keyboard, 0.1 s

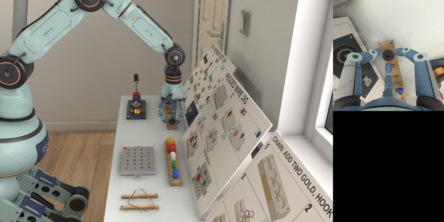R 32 563 1220, 0 100 0, -76 0 66, 39, tips 0 -27 147, 24 13 147, -24 14 146. Base. Camera 1357, 1 40 92, 100 -2 0

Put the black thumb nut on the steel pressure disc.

> f1 x1
